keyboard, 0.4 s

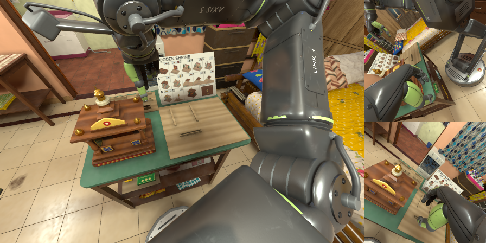R -106 201 293, 0 100 0, -28 0 96, 37, tips 15 21 124, 24 73 125, 6 73 126, -10 40 66, -21 40 60. L -434 311 46, 1 100 -2, -94 0 -35, 33, tips 15 -23 124, 24 -71 125, 6 -71 126, -10 -40 66, -21 -39 60. Base. Head -34 48. Camera 1350, 0 74 67, 100 0 0

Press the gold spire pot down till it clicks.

R> f2 L> x1
